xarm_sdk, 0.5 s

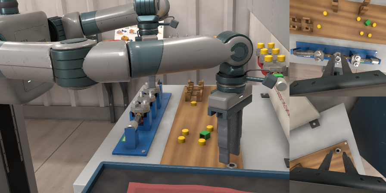R 806 -269 42, 0 0 -100, -44 -90 0, 41. L 540 29 125, 0 0 -100, 32 -95 0, 23. Camera 818 -1006 447, -27 91 -33, 96 26 -6
right.set_servo_cartesian([806.2, -269.5, 41.8, 180.0, 0.0, -25.8])
right.set_gripper_position(273)
left.set_servo_cartesian([539.6, 28.7, 125.2, 179.9, 0.0, 18.4])
left.set_gripper_position(153)

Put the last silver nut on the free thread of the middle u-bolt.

right.set_servo_cartesian([807.6, -270.2, 14.6, 179.9, 0.2, -25.4])
right.set_gripper_position(7)
left.set_servo_cartesian([540.4, 30.0, 99.1, 179.9, 0.0, 18.4])
left.set_gripper_position(3)
